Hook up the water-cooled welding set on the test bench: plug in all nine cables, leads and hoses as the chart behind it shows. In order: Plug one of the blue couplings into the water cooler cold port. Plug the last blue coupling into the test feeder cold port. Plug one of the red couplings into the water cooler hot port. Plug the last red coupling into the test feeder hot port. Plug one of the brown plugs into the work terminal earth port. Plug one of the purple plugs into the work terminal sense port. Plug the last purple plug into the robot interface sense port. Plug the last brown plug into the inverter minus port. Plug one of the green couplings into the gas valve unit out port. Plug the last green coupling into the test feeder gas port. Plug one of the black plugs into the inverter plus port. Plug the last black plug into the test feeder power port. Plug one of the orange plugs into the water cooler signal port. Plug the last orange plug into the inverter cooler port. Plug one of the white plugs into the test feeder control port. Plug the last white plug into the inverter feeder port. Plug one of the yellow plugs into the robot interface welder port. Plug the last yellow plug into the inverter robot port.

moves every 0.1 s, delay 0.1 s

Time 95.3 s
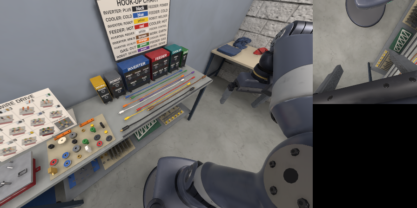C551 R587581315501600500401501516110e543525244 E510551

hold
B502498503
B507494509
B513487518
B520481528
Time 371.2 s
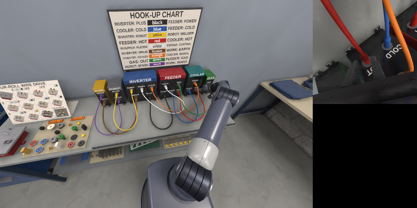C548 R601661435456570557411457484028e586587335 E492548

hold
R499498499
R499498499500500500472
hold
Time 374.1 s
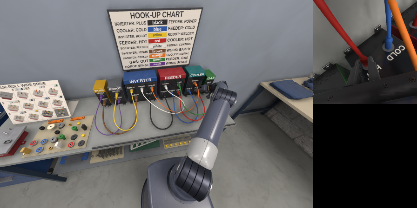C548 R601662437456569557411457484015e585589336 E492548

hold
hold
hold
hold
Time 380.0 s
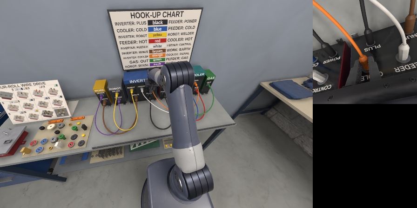C548 R496641418492591542402500482018e522549322 E492548

hold
R501499501
R500499504
R500499508
R499500510
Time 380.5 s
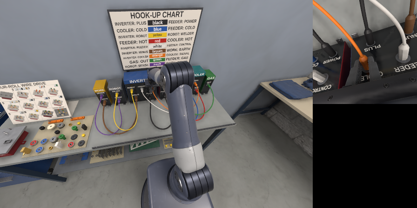C548 R496641418492591541402500482018e522550323 E492548

hold
hold
R500500505
R501500500503500501510
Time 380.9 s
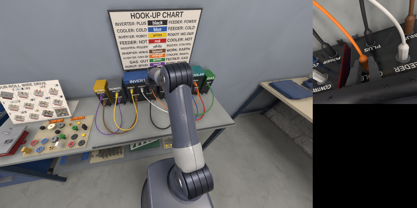C548 R496641419493592539402500482018e521551324 E492548

R501500499502500500509
hold
R501499499501500500500
R502496497
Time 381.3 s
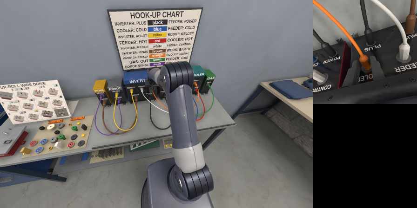C548 R496641418493591541402500482027e522550322 E492548

R504480489
R508464480500500500506
R516465475500503500500
R526477473500506500507
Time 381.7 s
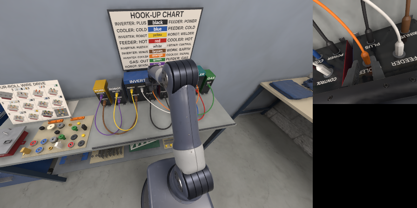C548 R498634414493591542402500482031e524545316 E492548

R534487471500508500500
R540490469500509500504
R542491468500510500500
R542492468500510500505
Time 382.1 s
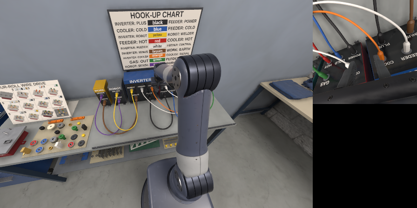C548 R511626402497590543400500493042e530536304 E492548

R542493467499509500500
R542492468499509500504
R541492468500510500500
R542492468500510499505
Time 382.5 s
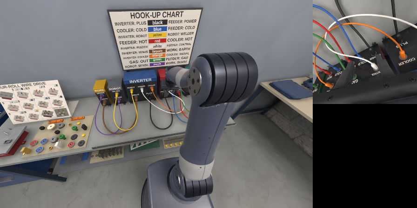C548 R529623388503591542400499507051e536530290 E492548

R542493468499510499500
R542493468499510500504
R541492468500509500500
R539492470500509499500
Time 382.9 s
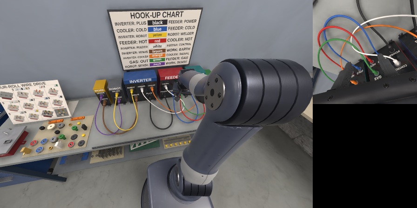C548 R547620374509591541402499522060e540527276 E492548

R524495481
R508499494499502500500
hold
R500500501
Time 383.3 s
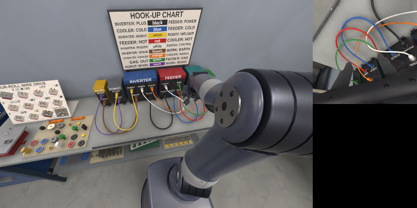C548 R558618366512591541405500530060e540526269 E492548

hold
hold
hold
R500500501
hold
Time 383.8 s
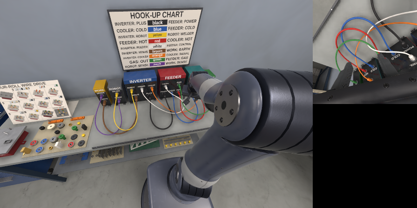C548 R558618366513591540405500530060e540526269 E492548

R500500500
hold
hold
hold
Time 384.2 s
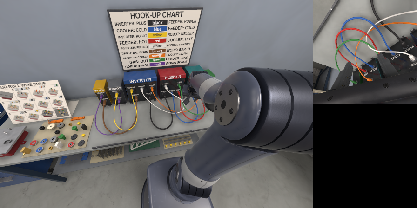C548 R558618366513591540405500530060e540526269 E492548

hold
hold
hold
hold
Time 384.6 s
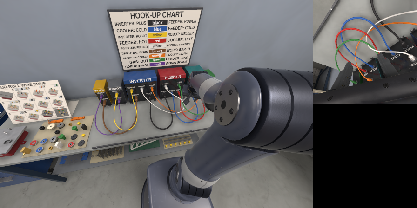C548 R558618366513591540405500530060e540526269 E492548

done
